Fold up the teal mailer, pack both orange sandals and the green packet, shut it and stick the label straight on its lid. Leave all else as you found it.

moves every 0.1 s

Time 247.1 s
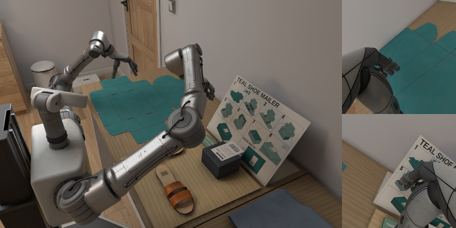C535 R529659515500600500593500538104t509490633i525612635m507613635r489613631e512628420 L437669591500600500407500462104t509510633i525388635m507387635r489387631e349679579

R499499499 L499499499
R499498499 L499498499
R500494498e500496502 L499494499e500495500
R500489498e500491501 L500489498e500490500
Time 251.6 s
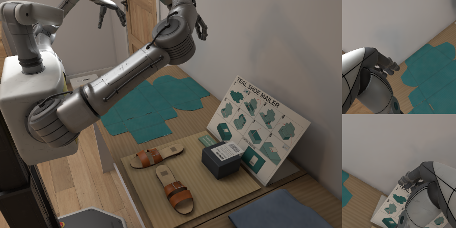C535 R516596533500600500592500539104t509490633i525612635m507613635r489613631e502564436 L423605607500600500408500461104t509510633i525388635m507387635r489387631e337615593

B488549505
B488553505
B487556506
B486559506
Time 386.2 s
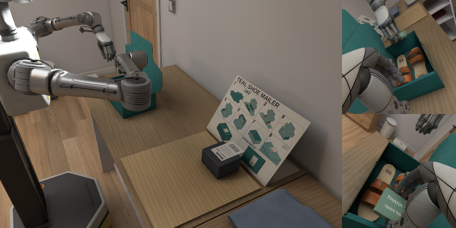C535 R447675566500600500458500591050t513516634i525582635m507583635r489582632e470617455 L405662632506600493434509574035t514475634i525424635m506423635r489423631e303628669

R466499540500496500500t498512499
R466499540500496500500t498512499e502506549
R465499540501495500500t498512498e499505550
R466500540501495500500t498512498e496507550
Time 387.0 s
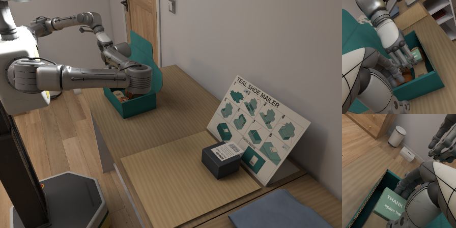C535 R422681597500600499448501585050t513516634i525582635m507583635r489582632e468624494 L405662633506600493434509574035t514475634i525424635m506423635r489423631e303628669

R496532502t498512498
R499528499t498512498
R500521498t498512498
R500516498t498512498m500497499
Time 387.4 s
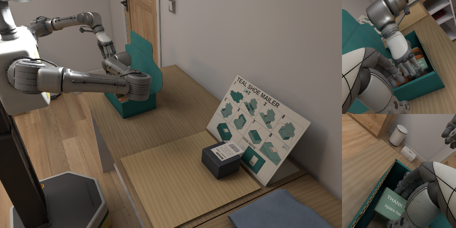C535 R421693597500600499448501585050t513516634i525582635m507583635r489582632e466632495 L405662632506600493434509574035t514475634i525424635m506423635r489423631e303628669

R500515499t498512499
R500515499t498512499
R500514498t498512498
R499513498t498512498
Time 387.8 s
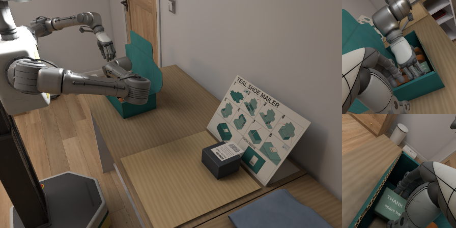C535 R422699597500600500448501585050t513516634i525582635m507583635r489582632e465637495 L405662633506600493434509574035t514475634i525424635m506423635r489423631e303628669

R499511499t498509499i500496500m500498500
R500506499t499503500i500498500m500499500r500499500
Rt500499500i500501500m500501500r500501500
hold
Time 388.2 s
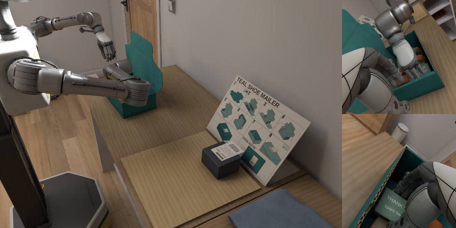C535 R422702598500600500448501585052t513515634i525583636m507583635r489582632e464639495 L405662633506600493434509574035t514475634i525424635m506423635r489423631e303628669

Ri500501500m500501500r500501500
Rt500499500i500501500m500501500r500501500
R499499499t500497500i500503500m500503500r500503500
Rt499494500i500507500m500507500r500509500
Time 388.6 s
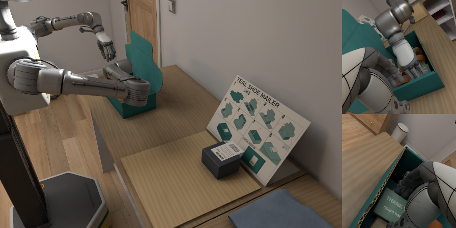C535 R422702598500600500448500585057t512512634i525585635m507586635r489585632e464639495 L405662633506600493434509574035t514475634i525424635m506423635r489423631e303628669

Rt499496500i500507500
Rt500498500m500505500
hold
Rt500501500
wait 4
R500499498
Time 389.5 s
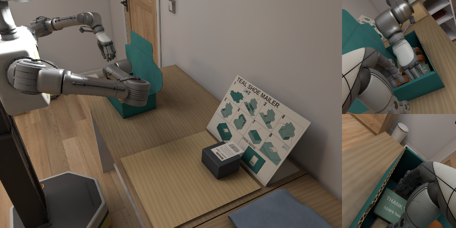C535 R422702598500600500448500585065t512510634i525591635m507592635r489592632e464639495 L405662633506600493434509574035t514475634i525424635m506423635r489423631e303628669

hold
hold
hold
R500489498 L501492499501505500500t500499500i500502500m500502500r500502500
R500476498 L502484500501510500500t500496500i500501500m500501500
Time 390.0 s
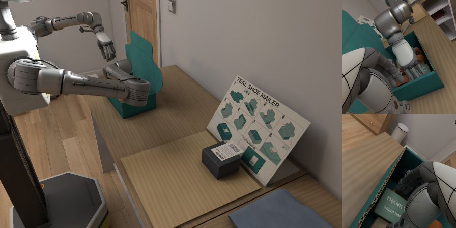C535 R422700597500600500448500585065t512510634i525591635m507592635r489592632e465638494 L405661633506600494436508576035t514475634i525424635m506424635r489423631e304628669

R500462498 L503480500501513500500t500500501i500499500r500500501
R500453497t500502500i500498500m500498500r500499500e508467500 L503479500501515501500t500498500i500500501m500501500r500500501
R505450491500498500500t501505500i500495500m500495500r500495500 L503478501502515501500t500491498i500505499m500503499
R512452483500496500500t501508500i500492500m500492500r500492500 L504478501502515501500t500499500i500501500m500501500r500501500
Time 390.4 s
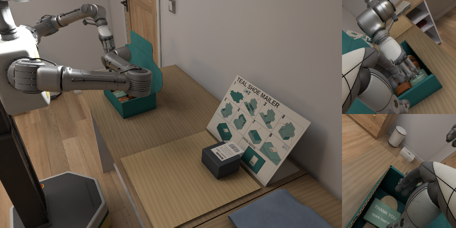C535 R423682596501600500447500585062t512512634i525590636m507590635r489591632e468625493 L407652634504600494453507588029t515471634i525426635m506426635r489424632e313626671

R520461472500494501500t502510500i500490500m500490500r500489500 L504478500502515501500t500502500
R526471464500493501500t502511500i500489500m500489500r500489500 L504479500502514500500t499505501i500498501
R530478459499492500500t500501500i500499500m500499500r500495500 L504479501502514500500
R531481458499491500500t500505499i499496499m500498499r500496500 L503478501501515501500
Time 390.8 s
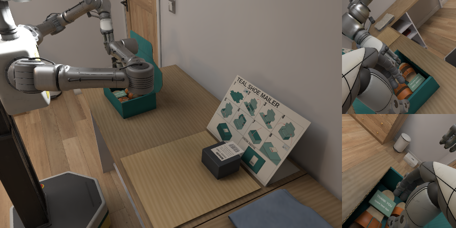C535 R433669582501600501439500579040t514523634i525578636m507579635r489578632e471615478 L409643635503600496474504596031t515473634i525425635m506426635r489425632e324624671

R531482458499491501500t500499500i500497500m500498500 L503479500501515501500
R532483458499491501500t501503500m500495500 L504479500502515501500
R532484457499491500500t500501500i500501500m500501500 L505480499503514500500
R532483457499491500500t500507499i500498499m500499499e497489467 L507480498503514500500e526484498
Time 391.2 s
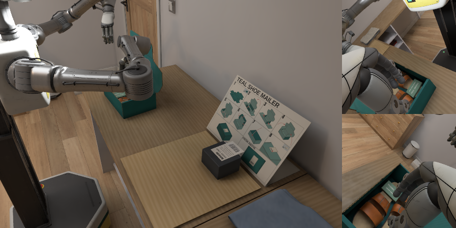C535 R447661565500600500429500570036t514524634i525576635m507577635r489577632e471611461 L410635635502600498496502600031t515473634i525426636m506426635r489425632e335621671

R531483457499491500500t500501500i500499500m500499500e496489470 L508481497503514500500e524478498
R531483458500491500500t500501500m500499500e495491473 L509481496503515499500e526476496
R531483460500489499500t500504500i500497500m500498500 L511483495503515499500e526479496
R531482465501487498500t500498500i500501500m500501500 L513484494504514498500e526478494
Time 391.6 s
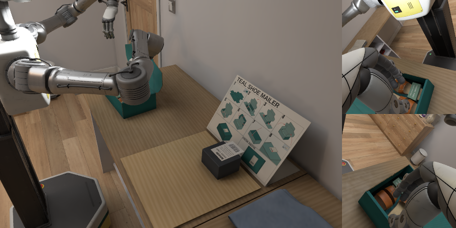C535 R460654547501600502419500559033t515527634i525575635m507576635r489577632e469606448 L415627634502600502518498598031t515473634i525426636m506426635r489425632e345611670

R527484476502484497500t500503500i500498500m500499500 L514485493505513498500e524477493
R521487486503483495500t500498501i500502501 L515486492505514498500e527480491
R515489495504482494500i500501500 L517488491505514497500e526480490
R512491500505482494500 L518488490505513496500e526480489
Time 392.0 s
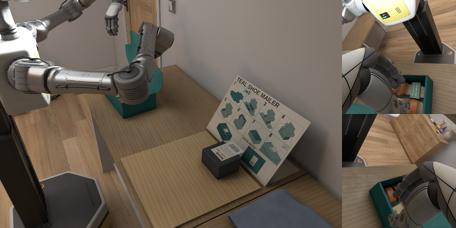C535 R469648541506600507409502541032t515527634i525575636m507576635r489577632e468604448 L421622632506600507536491593031t515473634i525426636m506426635r489425632e355602666

R510491503505483494500t500499500 L519488489505513496500e525479488
R509491505505483494500 L519489489505513496500e524480487
R509491505505483494500 L519489489506514496500e523480486
R509492505506483494500 L519488489506514496500e522480485
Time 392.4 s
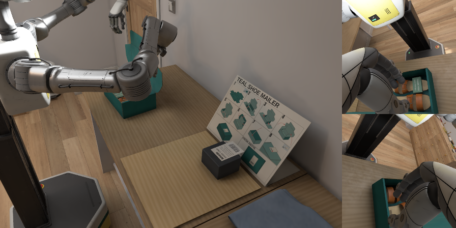C535 R475644543511598518401509513034t514526634i525575635m507575635r489577632e470604453 L431617627514598514555481581031t515473634i525426636m506426635r489425632e364593661

R509492505506483493500 L519488489505513496500e522479484
R508492505506483493500 L519489489505513496500e519481484
R508491506505483494500 L518489489505513496500e519481483
R509491506505483494500 L518489489505514496500e519480482
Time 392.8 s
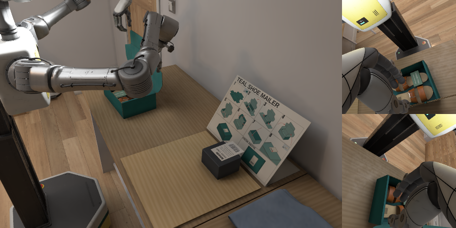C535 R479640546514594530402518489034t514526634i525576635m507575635r489577632e470603457 L440612623522596517569472567031t515473634i525426636m506426635r489425632e372583654

R509491505506483494500 L518488490506513496500e516480482
R509492505506484494500 L518489491506512496500e516482482
R509492505506484493500 L514491492504510497500e514486484
R507492505505485494500 L509494494503507498500e508491489
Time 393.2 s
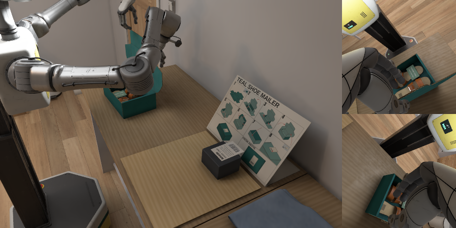C535 R483637549513590541409527470034t514526634i525576635m507575635r489577632e471603461 L448608620529594519577465553031t515473634i525426636m506426635r489425632e378575647

R504495503503491496500 L503496497501504498500e505496494
hold
L498499500
hold
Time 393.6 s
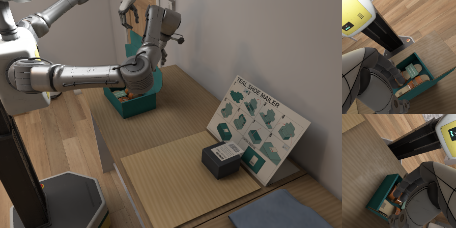C535 R485636550512588545414532461034t514526634i525576635m507575635r489577632e471603462 L450607619532593519579463548031t515473634i525426636m506426635r489425632e378574646

hold
hold
R498499500
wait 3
L499509500501500500500e500500500
L499519499e497498501
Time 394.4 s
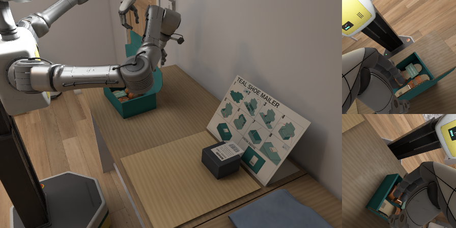C535 R485636550513588545414532461034t514526634i525576635m507575635r489577632e471603462 L450609619532593519579463548031t515473634i525426636m506426635r489425632e378573646

L498525499500500499500e497498502
L498526500e498500502
L498522501e500504502
L499517500
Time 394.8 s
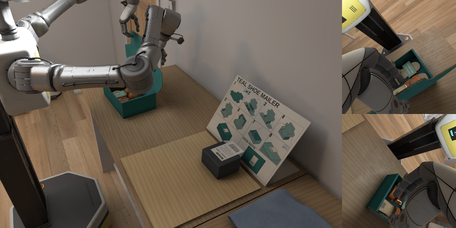C535 R485636550513588545414532461034t514526634i525576635m507575635r489577632e471603462 L450620619533592520579462548031t515473634i525426636m506426635r489425632e376573648

L499509499
hold
hold
Lt500498500i500502500m500501500r500503500
Lt501495500i500506500m500504500r500506500
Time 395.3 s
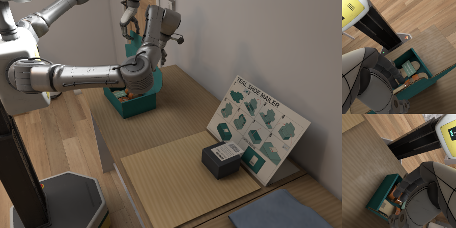C535 R485636550513588545414532461034t514526634i525576635m507575635r489577632e471603462 L450622619533592519579462548031t515473634i525426636m506426635r489425632e376574648

hold
Lt501496500i500506500m500504500r500506500
Lt501497500i500506500m500504500r500506500
Lt500497500i500506500m500504500r500506500
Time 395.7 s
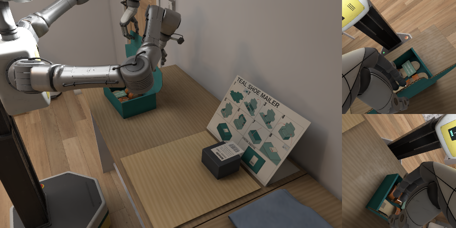C535 R485636550513588545414532461034t514526634i525576635m507575635r489577632e471603462 L450622619533592519579462548019t516467634i525433636m506431635r489433632e376574648

Lt501497500i500506499m500505500r500506500
Lt501496500i500506499m500505500r500506500
Li500505500m500505500r500506500
Lt501496500i500504500m500505500r500506499
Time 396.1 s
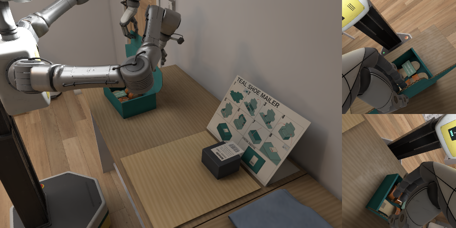C535 R485636550513588545414532461034t514526634i525576635m507575635r489577632e471603462 L450622619533592519579462548008t516463634i525440635m506437635r489440632e376574648

Lt501496500i500504500m500505500
Li500504500m500505500
Lt500501500i499500500m500505500r500501500
Lt501493498i499504498m500501499r500503500
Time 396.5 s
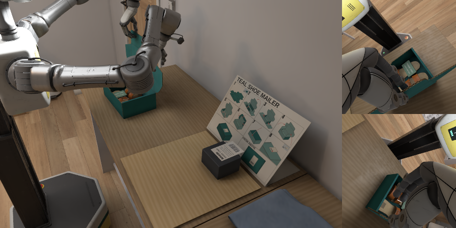C535 R485636550513588545414532461034t514526634i525576635m507575635r489577632e471603462 L450622619533592519579462548004t516463635i525443636m506443636r489444631e376574648

Lt502479492i498510495m500503497
Lt504467485i497517492m500506495
L498500499501500499500t504467484i496518492m500508496r500506497
L493501497504500495500t504468485r500507497
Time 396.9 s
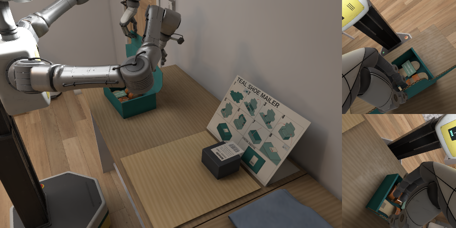C535 R485636550513588545414532461034t514526634i525576635m507575635r489577632e471603462 L450622618534592520578461548000t517459633i528445635m507444634r489445631e376574648

L488503494506500491500t503469485
L485504493507500489500t504468484i493516492m499506497r500505498
L484506492507500488500t504467484m499505497
L484511492508500486500t504467484
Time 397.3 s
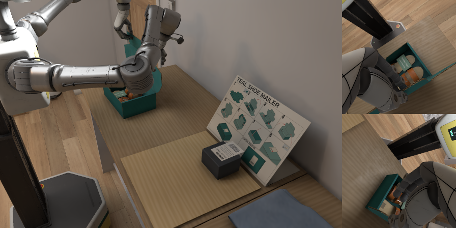C535 R485636550513588545414532461034t514526634i525576635m507575635r489577632e471603462 L444623615548582529570443543000t517460634i523445635m506444634r489446631e368573653

L484516491509500485500t504467484r500506497
L486519492507500489500t504467484m500505498
R500500501 L490520494504500492500t504467484r500504498e493506506
L494522496503500494500t504467484i498515492m500505498e496507505
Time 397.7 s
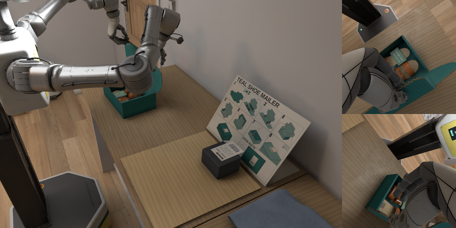C535 R484636550513588545414532461034t514526634i525576635m507575635r489577632e471603462 L439628612561570537560428536000t517459633i523446634m507445634r488446631e362573656

L495522497503500495500t504468485i498516492m499505497
L495521497504500493500t504469485m499506496
L495520498505500491500t503469486m499507496r501507497
L495518498506500490500t503470486
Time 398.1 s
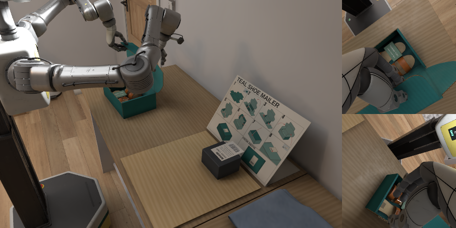C535 R485636550513588545414532461034t514526634i525576635m507575635r489577632e471603462 L438635611569559542550419530000t517458633i525445635m506444634r488444632e361577658

L497514499505499491500t503470486i496518491r501509496
L498503500499499501500t503470486
L499491500493500511500t503470486m500508495
L501483501491500514500t503470486
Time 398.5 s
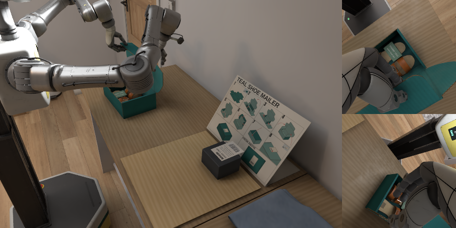C535 R485636550513588545414532461034t514526634i525576635m507575635r489577632e471603462 L437634611567562541553422532000t517458633i522445635m506444634r489443632e361577658

L501483501492500513500t502477490i499514493m500506496r500507497
L500489500495500508500t501492498i500505498m499502499r500502499
Lt500501500i500499500m499500500r500499500
L499499500499499501500m500499500
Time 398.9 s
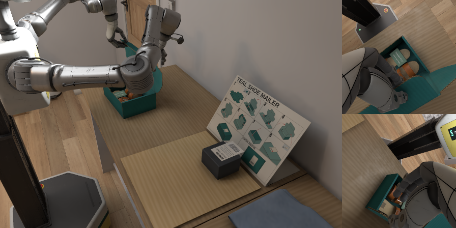C535 R485636550513588545414532461034t514526634i525576635m507575635r489577632e471603462 L438631611561570537560429536000t517460633i523444635m506443634r489443632e361574657

Lt500501500i499499500m500499500r500499500
Lm500498500r500498500
Lt500502500i500497500m500497500r500496500
Lt499506500i500491500m500492500r500492500
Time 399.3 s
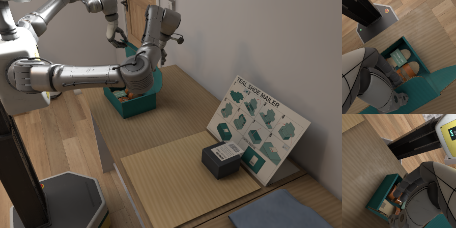C535 R485636550513588545414532461034t514526634i525576635m507575635r489577632e471603462 L438631611560571537560429537005t516462634i522442635m506441634r489440632e361574657

Lt499509500i501489500m500491501r500491499
Lt499509500i502492500r500492499
Lm500496501
Lt499503500i501498500
